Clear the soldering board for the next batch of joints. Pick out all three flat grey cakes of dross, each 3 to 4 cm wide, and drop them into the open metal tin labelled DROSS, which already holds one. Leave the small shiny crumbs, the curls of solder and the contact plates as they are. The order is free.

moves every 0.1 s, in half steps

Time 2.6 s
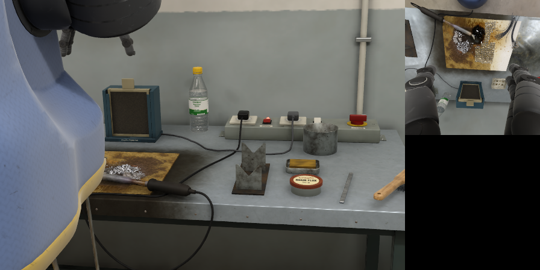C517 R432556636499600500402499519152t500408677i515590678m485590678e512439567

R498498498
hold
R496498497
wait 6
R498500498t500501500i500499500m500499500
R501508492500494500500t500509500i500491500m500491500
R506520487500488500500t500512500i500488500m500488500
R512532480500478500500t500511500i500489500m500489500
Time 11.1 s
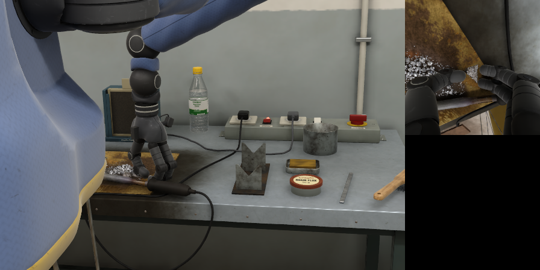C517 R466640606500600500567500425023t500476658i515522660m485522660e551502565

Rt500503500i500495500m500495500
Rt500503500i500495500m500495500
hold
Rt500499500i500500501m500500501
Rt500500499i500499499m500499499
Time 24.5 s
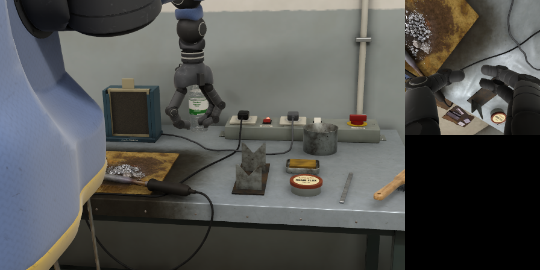C517 R494611626501600501588499548030t500473659i515525660m485525660e556471556

R401508471498482502500
R404518470498480502500
R408532470500482500500
R412542471500486500500
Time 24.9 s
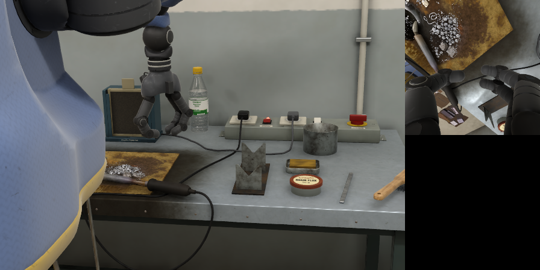C517 R473615620501600500580499560030t500473659i515525660m485525660e545472564

R423546475500490502500
R436544481500492502500
R454538486500494500500
R469528489502496500500
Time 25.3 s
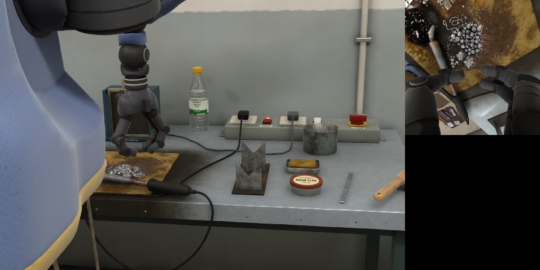C517 R459625616501600500576500565030t500473659i515525660m485525660e536479572

R485514493
hold
hold
hold
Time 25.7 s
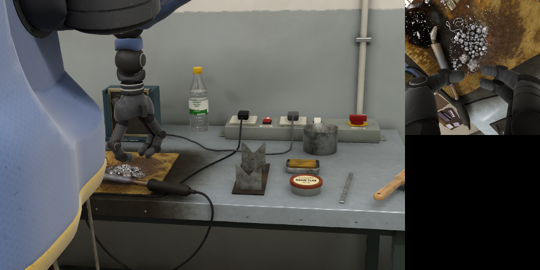C517 R457627615500600500576500565030t500473659i515525660m485525660e536481572

hold
R496514499
R496530499498498500500e492520509
R496536497
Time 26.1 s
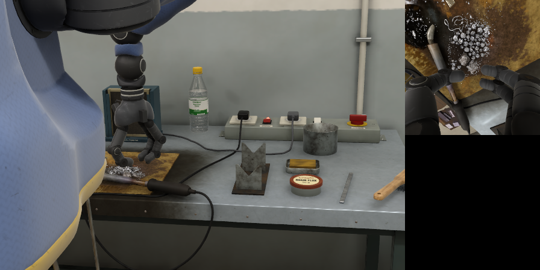C517 R457631615500600500575500566030t500473659i515525660m485525660e535483573

R496532499500498500500
R498526498
R500518498
R498512498
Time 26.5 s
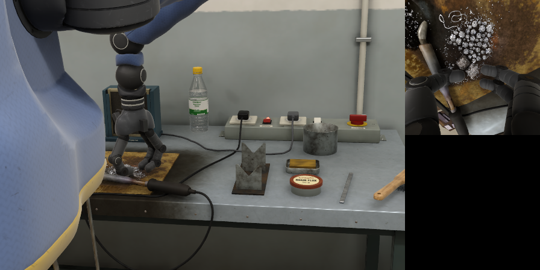C517 R457637615500600499575500567030t500473659i515525660m485525660e534487575

R498506500
R502502502
R509498508
R517498517
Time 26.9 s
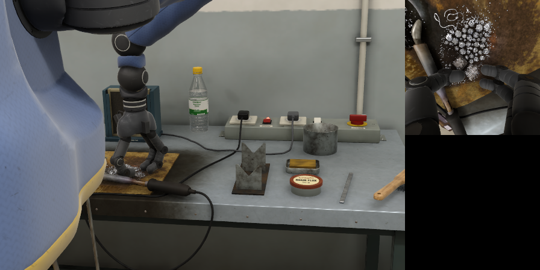C517 R458639616500600499574500567030t500473659i515525660m485525660e534488575

R522498524
R528498529
R530496529
R530496527
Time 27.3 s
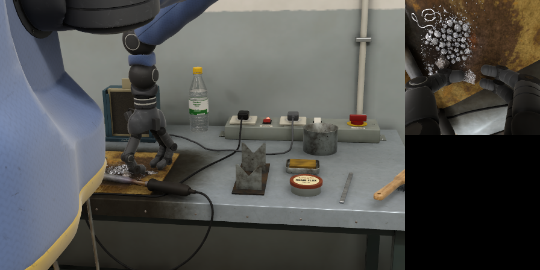C517 R465639623500600499575500567030t500473659i515525660m485525660e536488574

R523496520500504500500
R507494505500526500500
R491494490502546500500
R492494488502536498500
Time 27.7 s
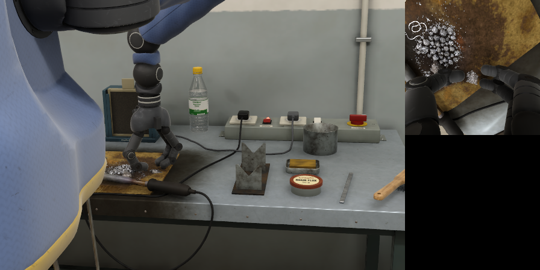C517 R466638624500600500587500549030t500473659i515525660m485525660e539490572

R497496493
hold
hold
hold
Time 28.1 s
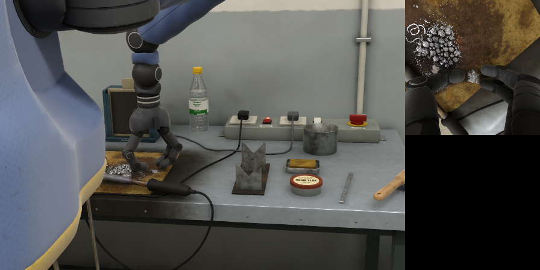C517 R466638624500600500588500547030t500473659i515525660m485525660e539491572

R501498494500478500500e496492501
R506500489500454502500
R506498487500448502500
R506498487500452500500
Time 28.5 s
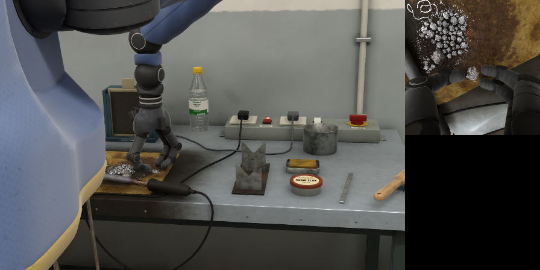C517 R468638622499600500570501572030t500473659i515525660m485525660e539488572

R504504490500470500500
R499508496500490500500
R498508500
R498508500t500504500i500496500m500496500
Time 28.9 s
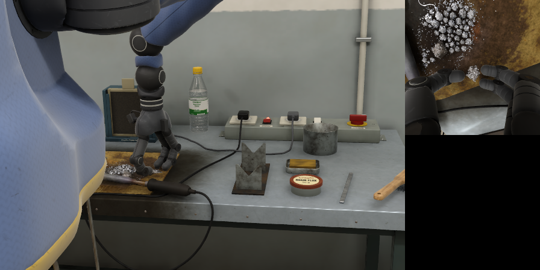C517 R468640621499600500563500578029t500473659i515525660m485525660e539487572

R498510500t500505500i500495500m500495500
hold
Ri500496501m500496501
R498508498i500496501m500496501
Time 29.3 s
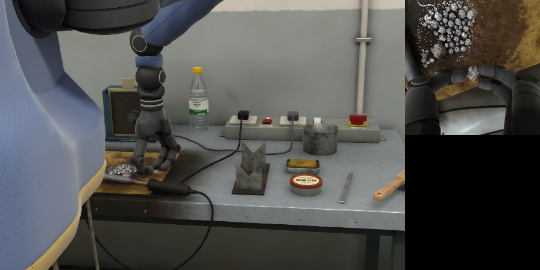C517 R468640621499600500563500578022t500476658i515521659m485521659e539487572

Rt500503501i500496501m500496501
Rt500503500i500496500m500496500
Rt500504500i500495500m500495500
Rt500499500i500500501m500500501
Rt500501500i500499500m500499500
Rt500501499
Rt500502500i500499500m500499500
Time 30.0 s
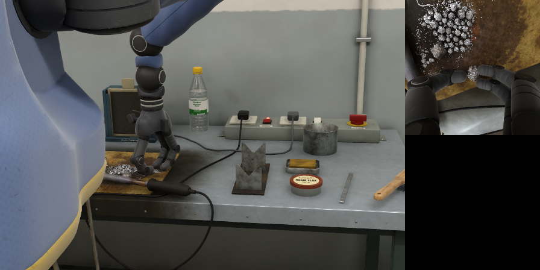C517 R468640621500600500563500578019t500478658i515519659m485519659e538487572

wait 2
R497504495
R497502495
R497498495
R497494495
R498488498i500498499m500498499
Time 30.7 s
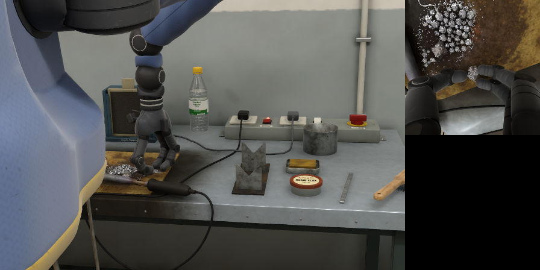C517 R468639621499600500563500578018t500478659i515519660m485519660e539487572

R498480498
R498472498t500502499i500498499m500498499
R498466500
R498458500
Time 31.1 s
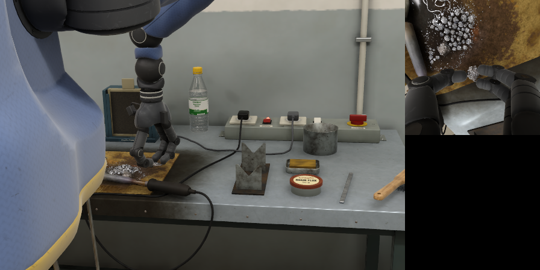C517 R468633621499600500563500578018t500478659i515519660m485519660e540483571

R498458498
R498474498
R498490500
hold
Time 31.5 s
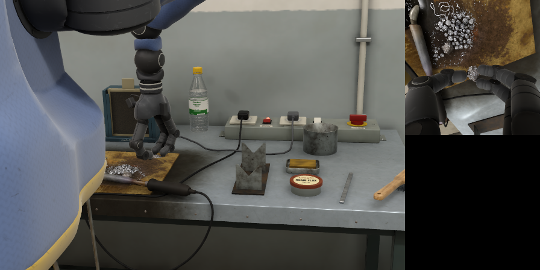C517 R468629621499600500563500578018t500478659i515519660m485519660e540480569

hold
R513480504500502500500e503484494
R533460510500504500500e517474483
R554446515500508500500
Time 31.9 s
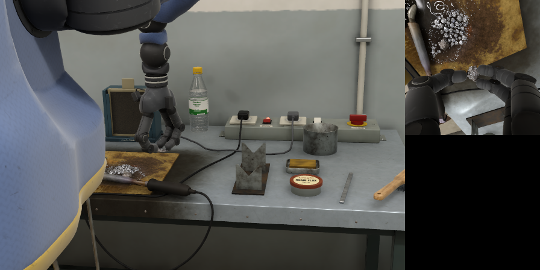C517 R473623623499600500565501576018t500478659i515519660m485519660e542476567

R572442518500514500500
R583446522500518498500
R587454525498522498500
R589466527498526500500
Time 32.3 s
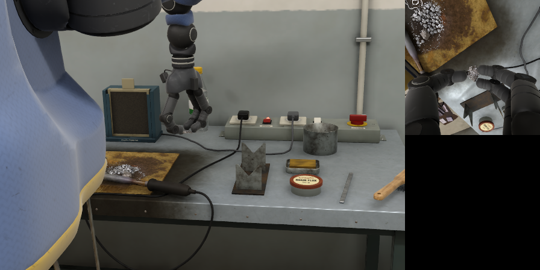C517 R490614627499600500574501568018t500478659i515519660m485519660e552471559

R591474527500530500500
R593486528500530498500
R595492528500530498500e523510482
R595496528500532498500e521512485
